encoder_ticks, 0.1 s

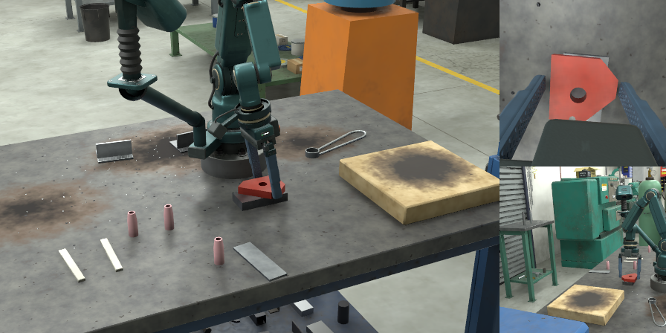R joints 47 12 136 18 34 -107, 124 -129 841, 12 12 -98, 71 -71 0, 80. Camera 553 -1313 1466, -33 84 -42, 93 36 -2
2580,2180,3598,2255,2433,830,80

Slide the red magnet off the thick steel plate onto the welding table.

2580,2180,3598,2255,2433,830,40
